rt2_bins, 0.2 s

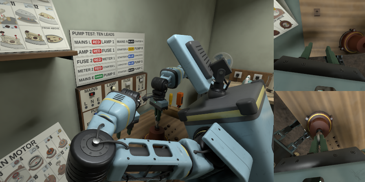R 401 1 210, 0 0 -100, 95 -30 0, 8. L 422 251 220, 25 -6 -97, -26 -97 0, 46. Base. Camera -31 664 651, 63 -70 -33, -74 -67 1

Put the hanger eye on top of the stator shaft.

0 127 128 128 128 127 48 255 128 128 128 128 128 128 149 128 128 128
